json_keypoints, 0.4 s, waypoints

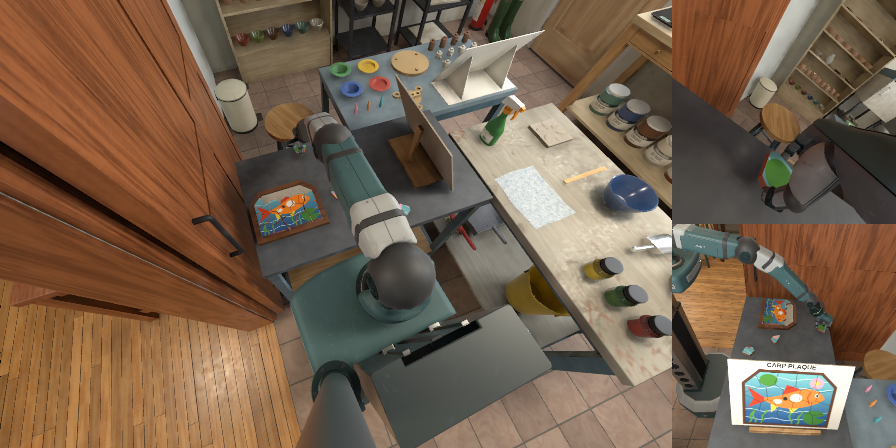R 799 -24 38, 1 7 -100, 99 -15 0, 27, tips 15 17 124, 15 74 126, 7 43 69. Base. Camera -3 148 937, 40 -17 -90, -40 -92 0
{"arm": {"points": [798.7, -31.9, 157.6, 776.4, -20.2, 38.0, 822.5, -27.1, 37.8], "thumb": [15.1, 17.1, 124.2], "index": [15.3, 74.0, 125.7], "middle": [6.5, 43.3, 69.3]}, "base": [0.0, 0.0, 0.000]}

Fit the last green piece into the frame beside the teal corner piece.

{"arm": {"points": [708.9, 88.7, 172.6, 682.2, 94.5, 54.7, 713.9, 95.4, 51.8], "thumb": [15.6, 21.3, 123.8], "index": [15.7, 70.0, 124.7], "middle": [6.5, 43.3, 69.8]}}
